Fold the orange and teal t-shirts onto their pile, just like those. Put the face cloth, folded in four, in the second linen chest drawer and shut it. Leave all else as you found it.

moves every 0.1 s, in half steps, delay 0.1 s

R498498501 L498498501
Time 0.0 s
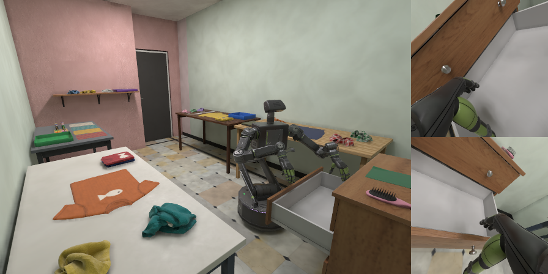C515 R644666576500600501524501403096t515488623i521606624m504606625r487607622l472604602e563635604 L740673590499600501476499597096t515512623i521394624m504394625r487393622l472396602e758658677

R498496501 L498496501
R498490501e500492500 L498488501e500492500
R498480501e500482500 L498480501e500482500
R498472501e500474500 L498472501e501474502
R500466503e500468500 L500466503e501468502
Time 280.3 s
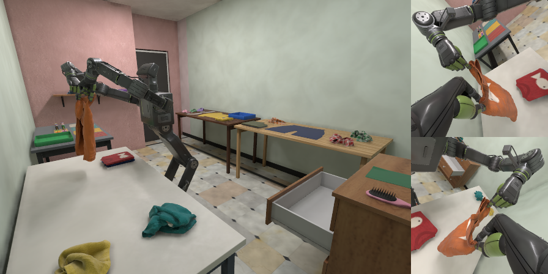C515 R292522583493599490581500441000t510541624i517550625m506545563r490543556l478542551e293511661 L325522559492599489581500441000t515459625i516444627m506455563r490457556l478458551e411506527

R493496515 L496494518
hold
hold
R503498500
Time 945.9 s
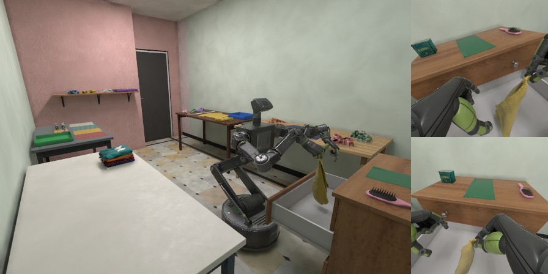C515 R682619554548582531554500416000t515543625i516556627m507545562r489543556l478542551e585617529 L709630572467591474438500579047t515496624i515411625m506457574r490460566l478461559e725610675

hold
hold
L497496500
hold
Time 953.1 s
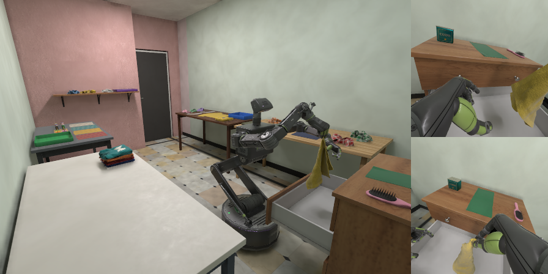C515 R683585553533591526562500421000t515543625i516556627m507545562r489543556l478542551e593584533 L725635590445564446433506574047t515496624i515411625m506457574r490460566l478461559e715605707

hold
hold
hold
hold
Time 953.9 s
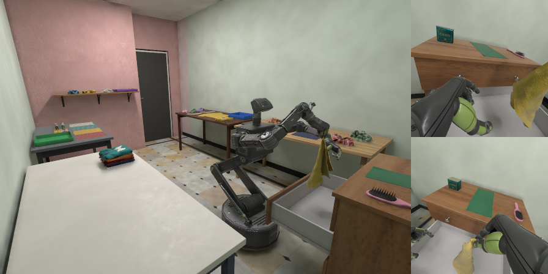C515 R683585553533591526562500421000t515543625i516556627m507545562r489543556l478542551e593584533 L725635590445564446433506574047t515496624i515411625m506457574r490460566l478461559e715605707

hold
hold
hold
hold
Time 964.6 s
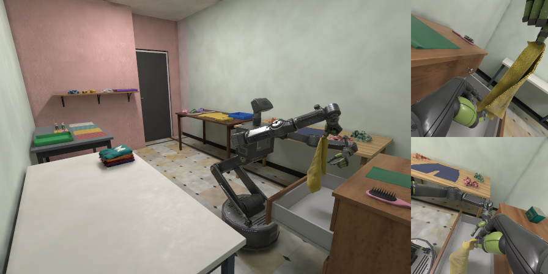C515 R685585551484594531588500547000t514544625i516556627m507545562r489543556l478542551e616571559 L707634561410542508508498600011t515472624i515435626m506457575r490460567l479461560e722623649

L475502493
L473506500e503502510
Re499504496 L474508504
L475510506
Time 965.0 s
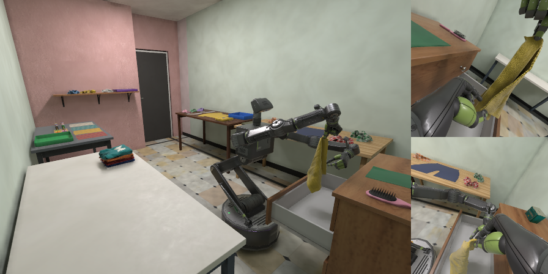C515 R685585551484594531588500547000t514544625i516556627m507545562r489543556l478542551e616570559 L702635560411542516517498599011t515472624i515435626m506457575r490460567l479461560e720623644

L475512506
L476510508
L479510508
L486504505
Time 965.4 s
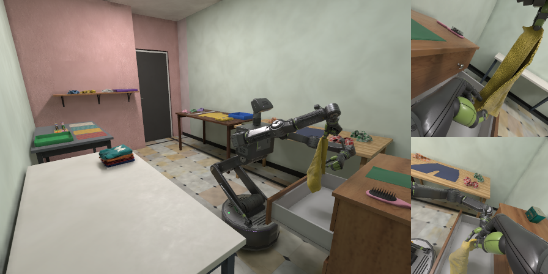C515 R685585551484594531588500547000t514544625i516556627m507545562r489543556l478542551e616571558 L697638561411542516517498599011t515472624i515435626m506457575r490460567l479461560e721625648

L494500502
hold
hold
hold
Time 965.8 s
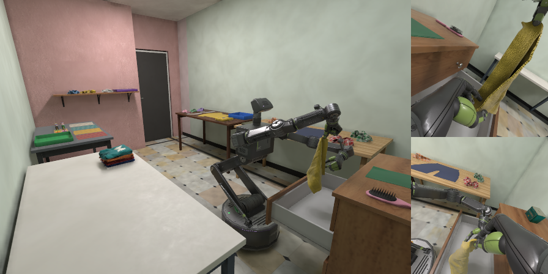C515 R685585551484594531588500547000t514544625i516556627m507545562r489543556l478542551e616571558 L696638562411542516516498599011t515472624i515435626m506457575r490460567l479461560e721625649

hold
hold
hold
hold
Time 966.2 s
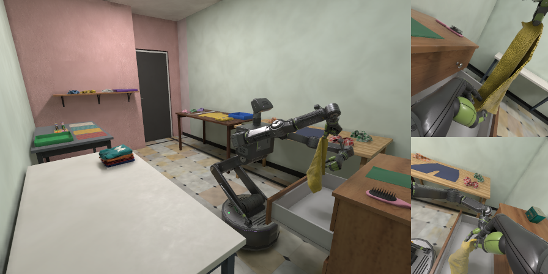C515 R685585551484594531588500547000t514544625i516556627m507545562r489543556l478542551e616571558 L696638562411542516516498599011t515472624i515435626m506457575r490460567l479461560e721625649

hold
hold
hold
hold
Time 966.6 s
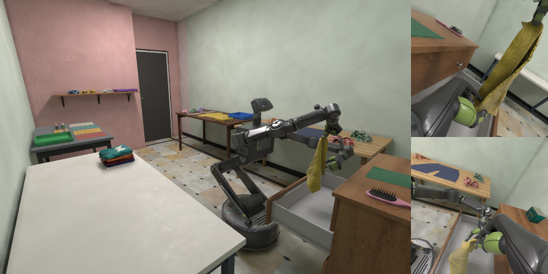C515 R685585551484594531588500547000t514544625i516556627m507545562r489543556l478542551e616571558 L696638562411542516516498599011t515472624i515435626m506457575r490460567l479461560e721625649

hold
Lt500496500i500504500
L496498501t500494500i500506500
L496500501
Lt500495500i501506500
Lt500495500i501506500
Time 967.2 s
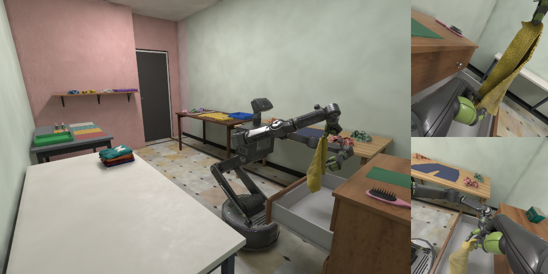C515 R685585551484594531588500547000t514544625i516556627m507545562r489543556l478542551e616571558 L695639562411542516516498599003t515467624i516440626m506457575r490460567l479461560e721625649

L496498501t500495500i501506500
Lt500495500i501506500
Lt500494500i501506499
Lt500493500i501508498
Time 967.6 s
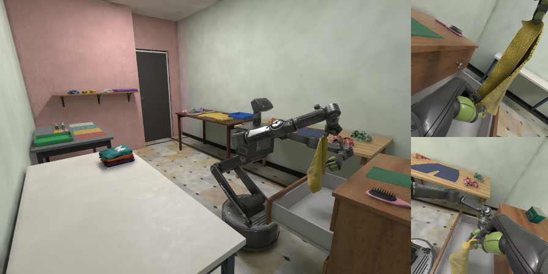C515 R685585551484594531588500547000t514544625i516556627m507545562r489543556l478542551e616571558 L695639562411542516516498599000t515463625i516445626m506457575r490460567l479461560e721626649

Lt500489497i501510497m500500499r500500499
Lt502475489i504525489m500500497r500500497l500500498
Lt505462480i508538479
Lt506457476i509541474m500500497r500500497l501500497
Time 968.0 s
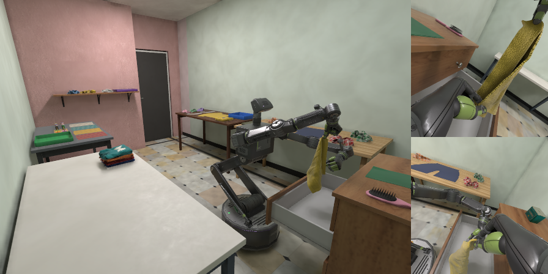C515 R685585551484594531588500547000t514544625i516556627m507545562r489543556l478542551e616571558 L695639562411542516516498599000t515463626i516447626m506457574r490460565l479461559e721626649

Lm500500497r500500497
Lm500500497r500500497l501499498
Lm500500497r500500497l500500498
Lm500500497r500500497l500500498
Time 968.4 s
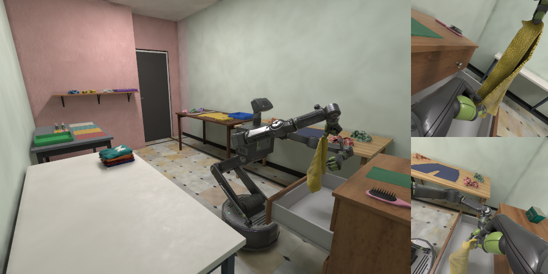C515 R685585551484594531588500547000t514544625i516556627m507545562r489543556l478542551e616571558 L695639562411542516516498599000t515462625i517448626m506456570r490460562l479460556e721626649

Lm500500497l500500498
Lm500500497r500499497l500499498
Lm500500497l500499498
Ll500499498
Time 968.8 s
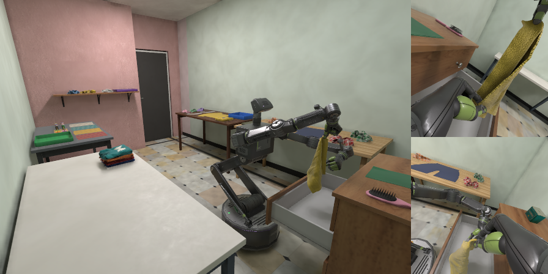C515 R685585551484594531588500547000t514544625i516556627m507545562r489543556l478542551e616571558 L695639562411542516516498599000t515462625i517448626m506456566r490460558l479460553e721626649

L498498501502500499500m500499498r499499499
R493498498500504500500 L501496504500498497500l500499499
R485502493500512500500 L506494508501494494500m500499499r500499499
R477508492502518499500e445564404 L508494511499490491500r500498499
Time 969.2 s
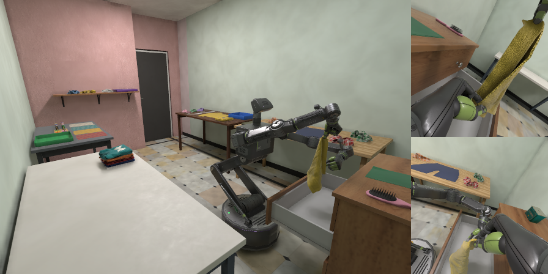C515 R685585551484594531589500546000t514544625i516556627m507545562r489543556l478542551e615571557 L695639562411543516516497599000t515462625i517448626m506456563r490458557l478459551e721625650

R470512490502520499500 L507492510497488490500
R472512493503522500500 L509490513499486488500
R474510494503524500500 L512490516499486488500
R474512492503524500500 L512488516498486487500
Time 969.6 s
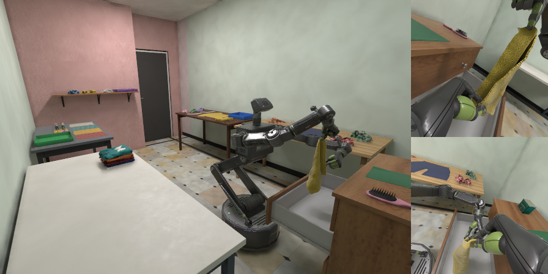C515 R681587549489594534594500533000t514544625i516556627m507545562r489543556l478542551e604583541 L698638564413549508507497600000t515462625i517447626m506455563r490457556l478458551e723624657

R473514490503524500500 L508488514498484487500
R472516488503526500500 L508486514498484487500
R470518490501528502500 L509486516498484487500
R471520491501530502500 L507484517498482484500
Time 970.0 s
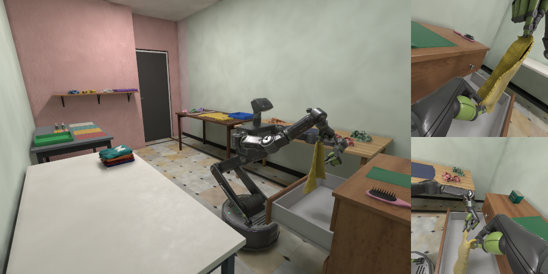C515 R676591547495593537599500515000t514543625i516556627m507545562r489543556l478542551e594591533 L701636567418558497495498600000t515462625i516447626m506455563r490457556l478458551e724621665

R471522491502532499500 L506484515501482482500
R470524490503532498500 L505482516504484482500
R469526488503532500500 L503478518506484481500
R470528490503532500500 L503478518505482479500
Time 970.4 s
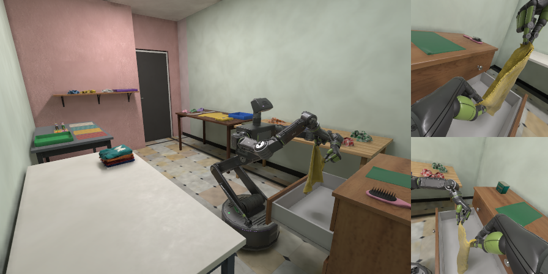C515 R671595545502593538600500494000t514543625i516556627m507545562r489543556l478542551e583597527 L703634570426566489484499599000t515462625i516447626m506455563r490457556l478458551e725616673

R472530493502534499500 L502476516503482480500
R475530493502532499500 L499476516504484482500
R476528495503532500500 L498476514506484481500
R480528497501530502500 L497478512507484482500
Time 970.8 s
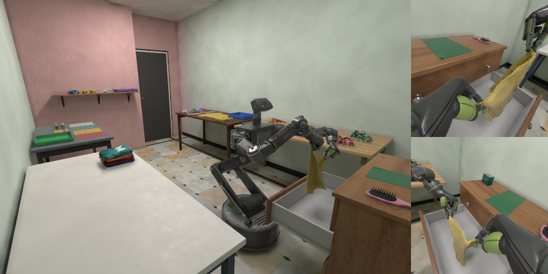C515 R665603543513592537595500468000t515543625i516556627m507545562r489543556l478542551e573602524 L704629573439577482470499595000t515462625i516447626m506455563r490457556l478458551e725611679

R482528499498528501500 L495478511507484485500
R483526500498524501500 L495478511507486485500
R484526502498524501500 L495478511507486485500
R487524502498522501500 L494480509506488488500
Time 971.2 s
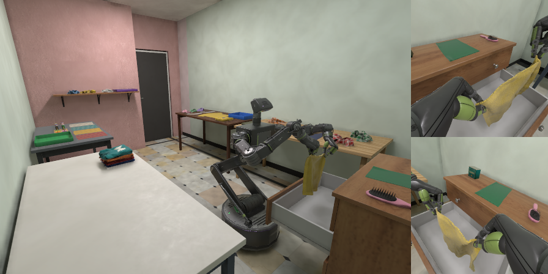C515 R662609543520592534586500449000t515543625i516556627m507545562r489543556l478542551e567605523 L704625576452585479459499591000t514462625i516447626m506455563r490457556l478458551e725607681

R487524502498522501500 L494480509506488488500e503480498
R488522504498520501500 L493482508506490488500
R490520503498518501500 L495482506505490489500
R492518503498518501500 L495484506504490492500
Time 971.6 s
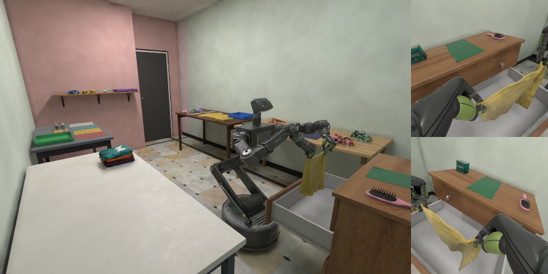C515 R660615543524592529576500435000t515543625i516556627m507545562r489543556l478542551e564607523 L704622577461590480451499587000t514462625i516447626m506455563r490457556l478458551e725603680

R492518503498516501500 L494484505504492492500
R494510505499510498500 L495488504502494493500
hold
hold
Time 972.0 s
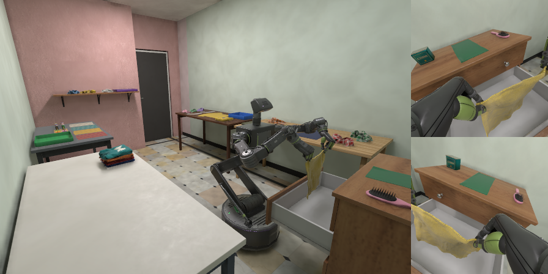C515 R659619543527593526569500427000t515543625i516556627m507545562r489543556l478542551e563608523 L704619578468593480446499584000t514462625i516447626m506455563r490457556l478458551e725601678

R498498501
hold
hold
hold
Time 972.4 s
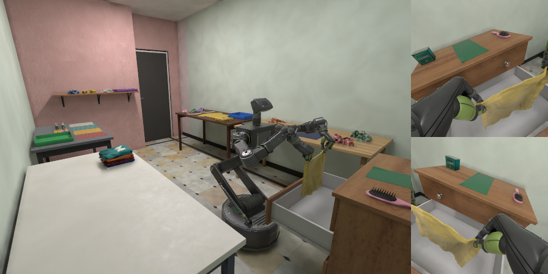C515 R659619543528593525569500427000t515543625i516556627m507545562r489543556l478542551e563608523 L704619578468593480445500584000t514462625i516447626m506455563r490457556l478458551e725601678

hold
hold
hold
Ri509456474
